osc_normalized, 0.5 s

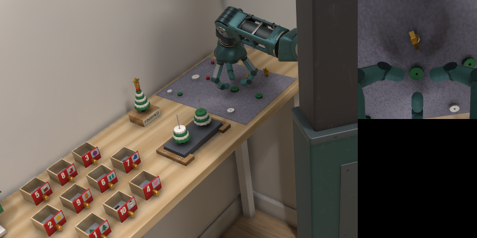R 373 151 874, 0 0 -100, -100 2 0, 41, tips 0 -29 137, 25 14 137, -25 14 137. Base. Camera -827 353 1592, 83 -1 -55, -13 -98 -17

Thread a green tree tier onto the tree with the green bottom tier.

[-0.005, 0.003, -0.110, 0.002, 0.005, -0.015, 0.66, 0.000, 0.042, 0.000, -0.050, -0.029, 0.001, 0.044, -0.026, 0.001, 0.000, 0.000, 0.000]
